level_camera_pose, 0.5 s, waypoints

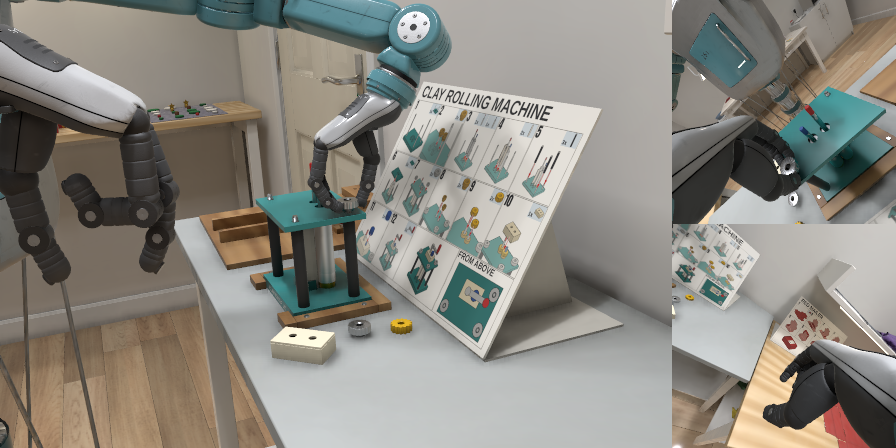R -147 130 397, 0 100 0, 100 0 7, 24, tips 15 19 125, 15 74 125, 6 43 74. L -3 242 898, -1 100 0, 94 1 33, 20, tips 15 -29 124, 24 -64 125, 7 -64 124. Base. Camera 393, -2 29 96, 100 8 0
R463532349500600500600500507024t500500500i500500500m500500500 L499560474499600500594501533020t500500500i500500500m500500500 B500500500

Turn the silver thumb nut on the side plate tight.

R463532349500600500600500507025m500501500 L499560475500600500575500567022t500501500i500499500m501499500
